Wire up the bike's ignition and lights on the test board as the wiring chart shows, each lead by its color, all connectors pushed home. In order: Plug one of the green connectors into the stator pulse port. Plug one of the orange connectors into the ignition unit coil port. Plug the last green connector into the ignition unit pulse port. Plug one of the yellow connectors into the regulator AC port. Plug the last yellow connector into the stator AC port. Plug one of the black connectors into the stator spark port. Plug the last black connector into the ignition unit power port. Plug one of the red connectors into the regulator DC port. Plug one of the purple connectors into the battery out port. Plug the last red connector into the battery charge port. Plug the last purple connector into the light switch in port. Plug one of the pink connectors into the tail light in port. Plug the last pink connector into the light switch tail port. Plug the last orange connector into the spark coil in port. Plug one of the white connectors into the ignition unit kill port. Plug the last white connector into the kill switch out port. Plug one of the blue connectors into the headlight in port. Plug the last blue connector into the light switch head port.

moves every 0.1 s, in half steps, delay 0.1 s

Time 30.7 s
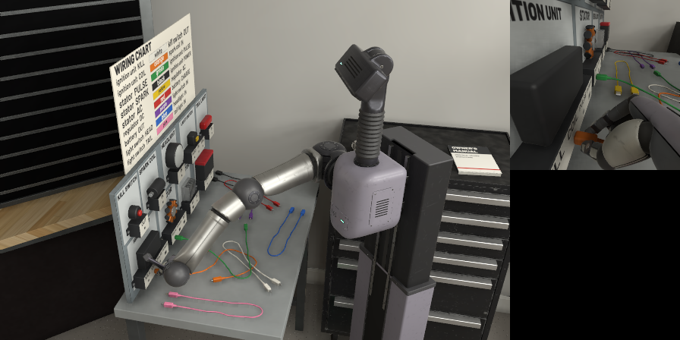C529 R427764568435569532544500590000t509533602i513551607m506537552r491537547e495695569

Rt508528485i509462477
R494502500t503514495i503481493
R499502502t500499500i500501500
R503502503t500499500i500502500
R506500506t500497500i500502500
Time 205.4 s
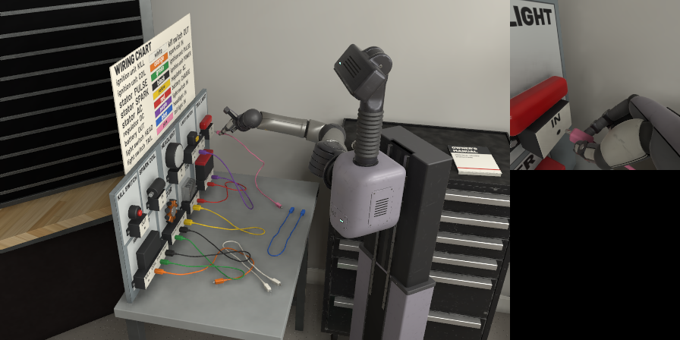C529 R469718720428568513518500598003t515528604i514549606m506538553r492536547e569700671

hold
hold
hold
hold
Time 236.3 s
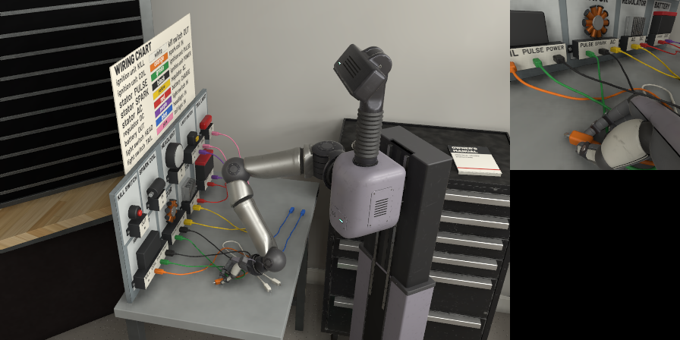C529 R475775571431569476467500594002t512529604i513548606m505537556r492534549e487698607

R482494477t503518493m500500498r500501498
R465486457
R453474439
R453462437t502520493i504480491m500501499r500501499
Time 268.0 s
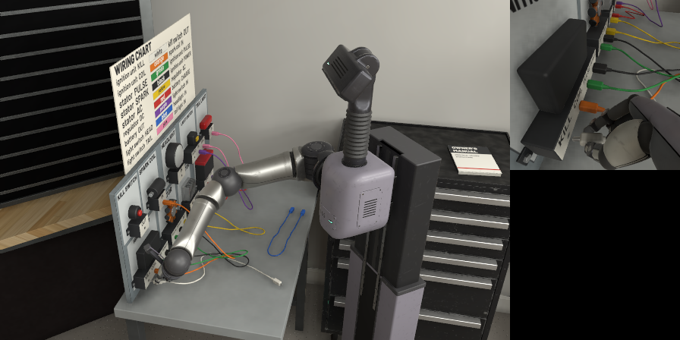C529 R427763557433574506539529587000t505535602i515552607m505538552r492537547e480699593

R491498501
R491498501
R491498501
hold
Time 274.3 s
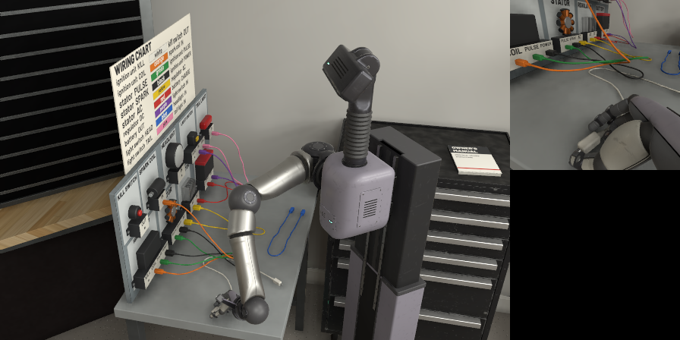C529 R471774538428568513518500598020t513517605i513561605m505537560r492534554e494695560

R506494500r500500501
R513486498
R522478497
R527474494
R531470495
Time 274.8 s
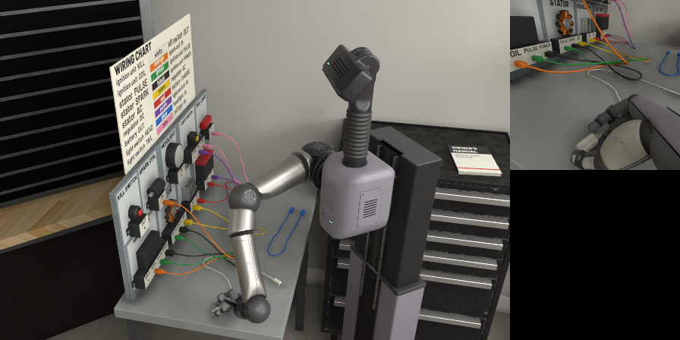C529 R473772537428568513518500598017t512518605i513560605m505536562r492534555e494693560

R532470493
R527476496
R518484497
hold
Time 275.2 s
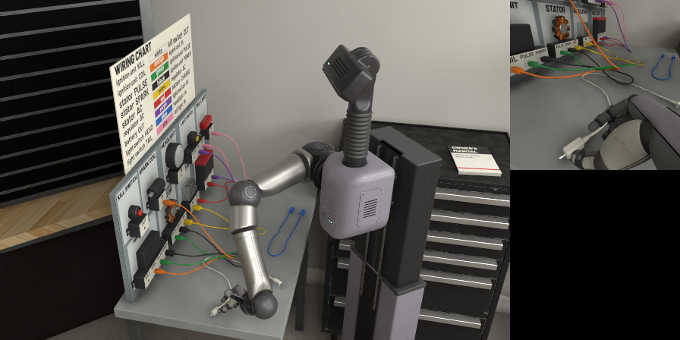C529 R477768537428568513518500598017t512518605i513560605m505536562r492534555e494690559

hold
hold
hold
R511482499500496500500
R517466499500490500500
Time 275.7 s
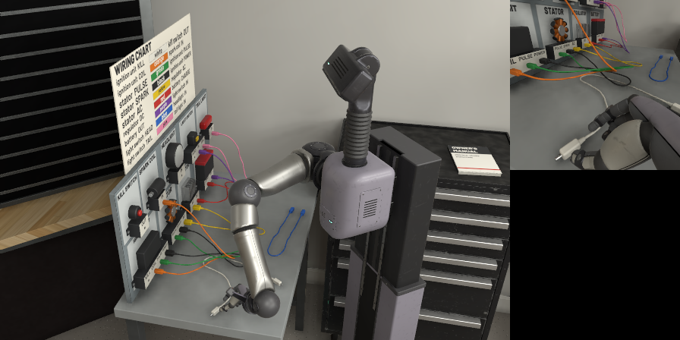C529 R478767536428568513518500598017t512518605i513560605m505536562r492534555e494690559

R510458507500472500500
R491462522500452500500
R464474541500430500500
R446486558502416501500
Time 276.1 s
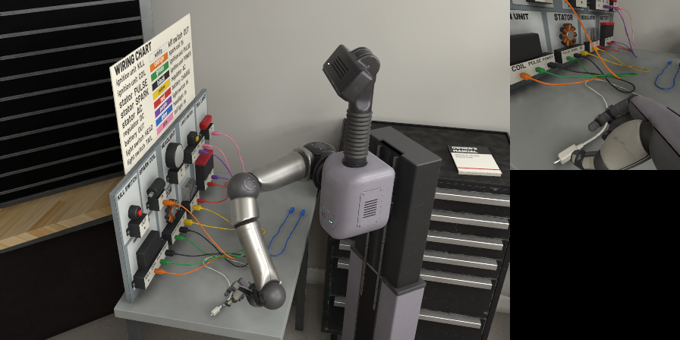C529 R480762537427568504506500600017t512518605i513560605m505536562r492534555e493684561

R461496563502408501500
R489500560503404499500
R521506547501408498500
R536512531501416498500
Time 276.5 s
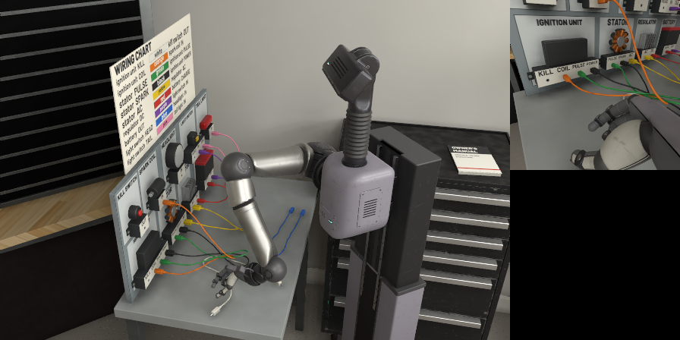C529 R473760545433568470459500591017t512519605i513560605m505536562r492534555e489672569

R532522512501428498500
R517528499501442498500
R505532491501460498500
R497530489
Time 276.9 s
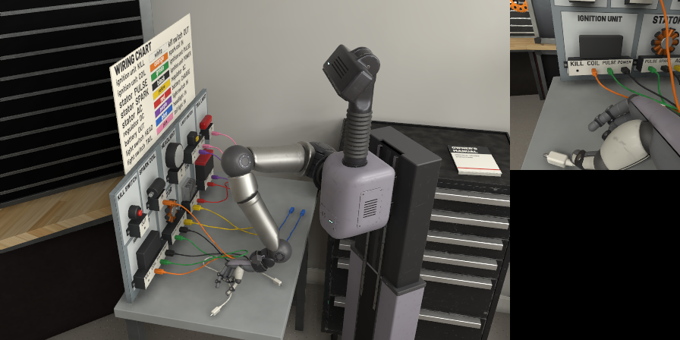C529 R477763547452568445425500566017t512519605i513560605m505536562r492534555e489670570

R497520491
R498510493
hold
hold
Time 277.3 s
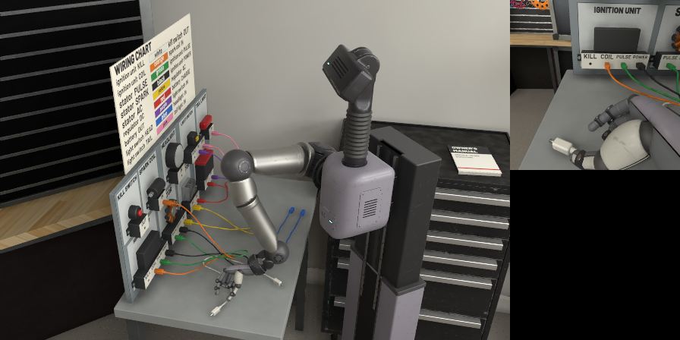C529 R477767546458569441419500558017t512519605i513560605m505536562r492534555e489672569

hold
R493496489
R484494478500498500500
R477502467499494502500
R476516465499492502500
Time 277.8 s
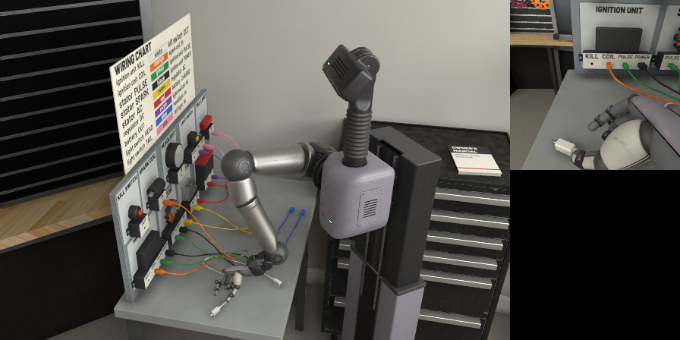C529 R476767545458569441419500558017t512519605i513560605m505536562r492534555e489672569

R481530473500492500500
R490538484500494500500
R496534494
R500528500
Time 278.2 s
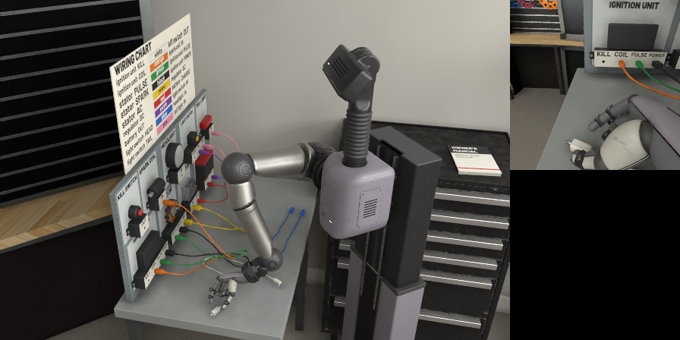C529 R473771540460568439417500555017t512519605i513560605m505536562r492534555e489674568

hold
hold
hold
hold
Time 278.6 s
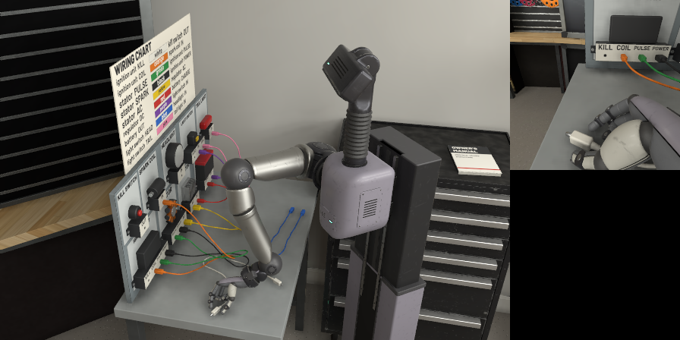C529 R473774540460568439416500555017t512519605i513560605m505536562r492534555e489678567

Rt500505500i499497500
R501500498t500506500i500496500
R501502498t500506500i500496500
Rt500505500i500495500
Rt500505500i500495500
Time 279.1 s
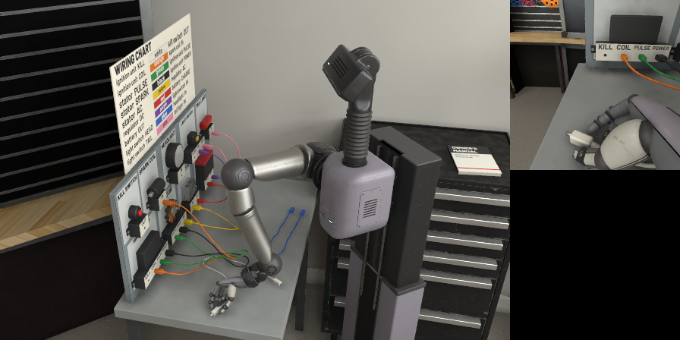C529 R473774540460568439416500555011t513524605i513557605m505536562r492534555e489678567

Rt500505500i500495500
Rt499506499i500495500
Rt499506499i500495500
Rt499503499i500498500
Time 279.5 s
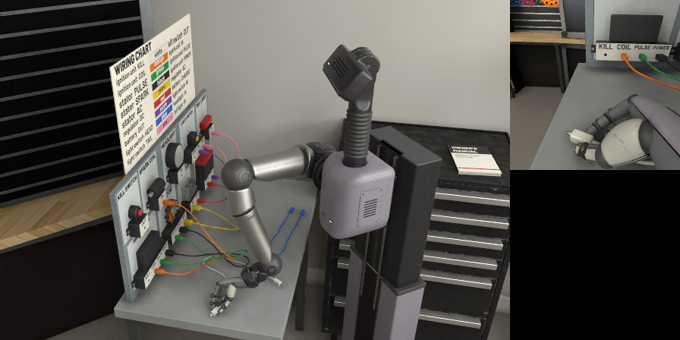C529 R473775540460568439416500554004t513528605i513552605m505536562r492534555e489678567

Rt500509497i501492497r500500499
Rt501516494i503486494m500500497r500500498
Rt501515495
Rt500509497i501492497r500500497
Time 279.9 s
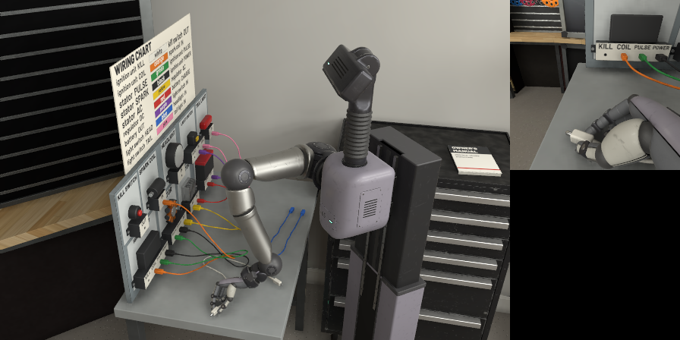C529 R473775540460568439416500555001t513530604i513550605m505536562r492534555e489678567

Rm500500497
Rr500500498
Rm500500497r500500498
hold
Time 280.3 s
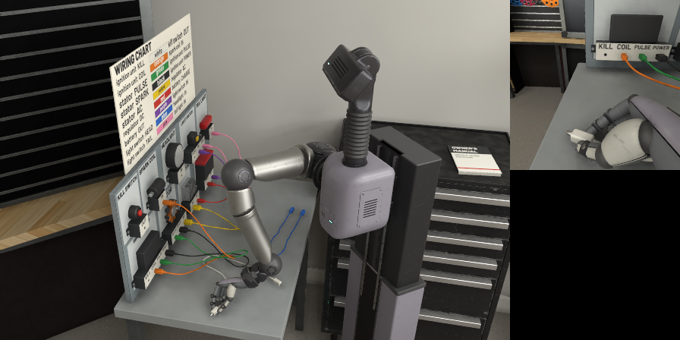C529 R473775540460568439416500555001t513530604i513551605m505537557r492534551e489678567

Rm500500497r500500498
hold
Rm500500498r500501498
hold
Rm500501499
hold
Rm500501499r500501499
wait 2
R499480497
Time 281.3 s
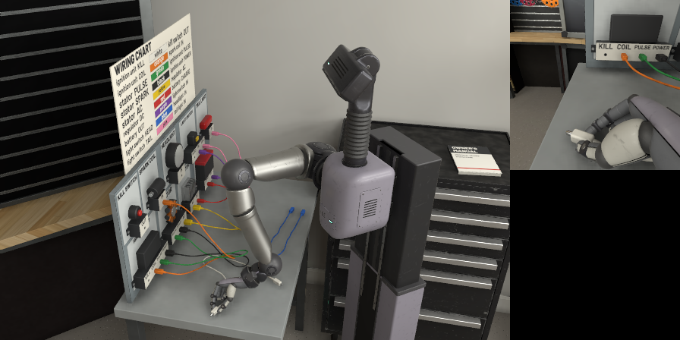C529 R473775540460568439416500555002t513530604i513551605m506538553r492535548e489678567

R493458496500502500500
R485432493499512497500
R476420490495526496500
R461424496492548493500
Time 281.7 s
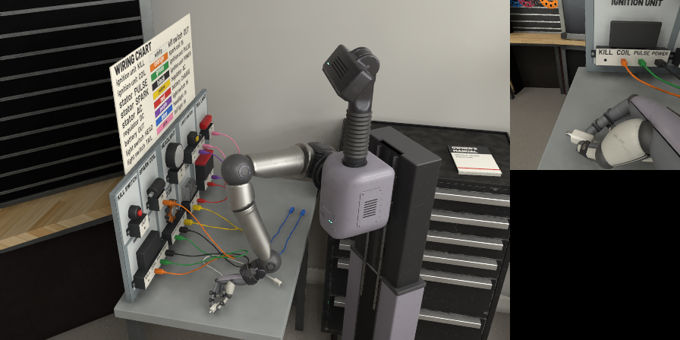C529 R472770539459568439417500556002t513530604i513551605m506538553r492536547e489673568

R448440500489566490500
R433460506485578489500t502508497
R424476509483582488500
R417486511480584491500
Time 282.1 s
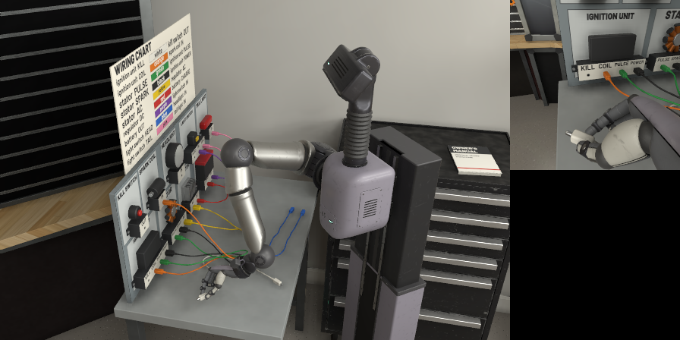C529 R464760539445567450438507578002t513530604i513551605m506538553r492536547e488665574

R413492514479584493500
R414496520480584496500
R416500527480582498500
R423508538481576500500
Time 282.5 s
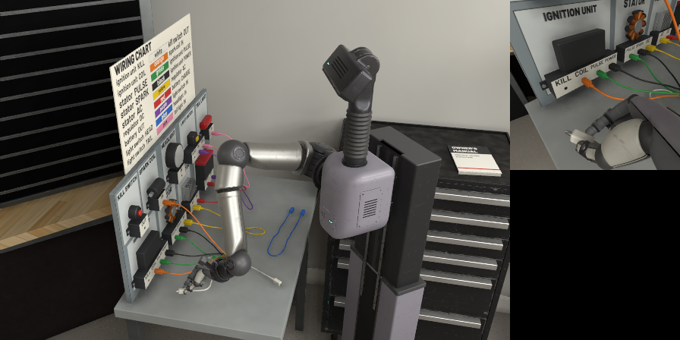C529 R449758542430566472480519596002t513530604i513551605m506538553r492536547e486669577

R429518551483564501500
R440524556489546503500
R447524559493530502500
R461520548
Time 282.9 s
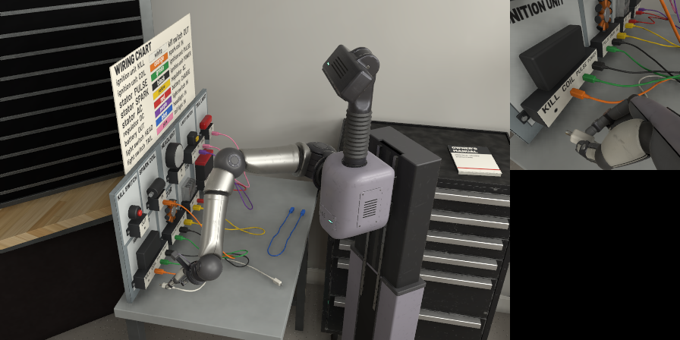C529 R437760550424565494516528595002t513530604i513551605m506538553r492536547e483676579

R473516538
hold
R494504511
hold
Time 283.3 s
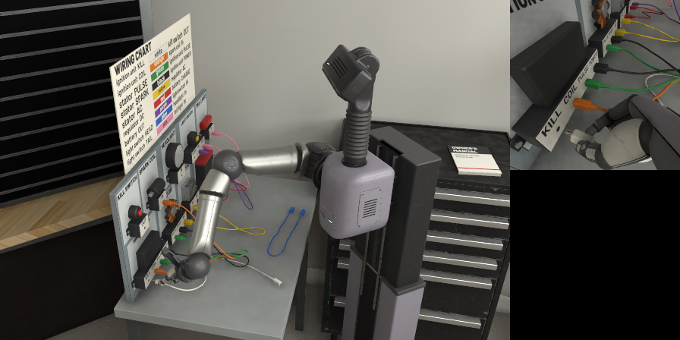C529 R431763556423564498522530593002t514530604i513551605m506538553r492536547e482679583

hold
hold
R497494501495494482500
R493490502490490465500
